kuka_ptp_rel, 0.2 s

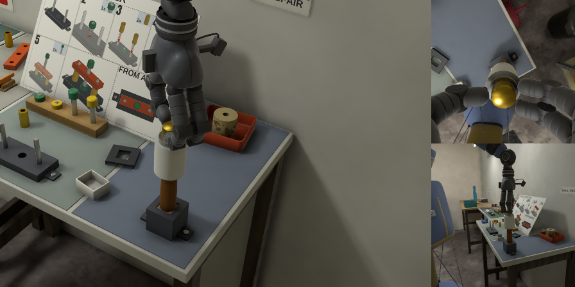R joints 153 13 -145 109 -39 48 -95, 705 -91 223, 0 0 -100, 3 -100 0, 33, tips 0 -29 158, 15 27 160, -15 27 160. Torso joints 463. Base. Camera 416 -749 756, 39 69 -61, 90 -43 9

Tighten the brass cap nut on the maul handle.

PTP_REL {A1 0.67, A2 -0.77, A3 -1.37, A4 0.19, A5 2.29, A6 0.38, A7 -19.77}
GRIP(32.9)
